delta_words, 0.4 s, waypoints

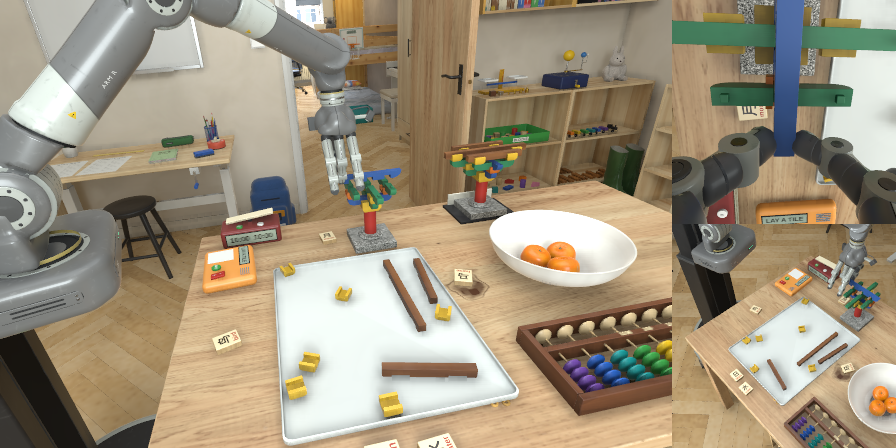R -14 342 960, 3 100 -5, 17 -6 -98, 10, tips 0 -17 175, 30 99 175, 0 15 178, -30 94 176. Base. Camera 552, -3 45 89, 100 7 0

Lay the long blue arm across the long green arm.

R down 18 tipaway 0 close 10t500517493i500500500m500473487r500501500 B500500501
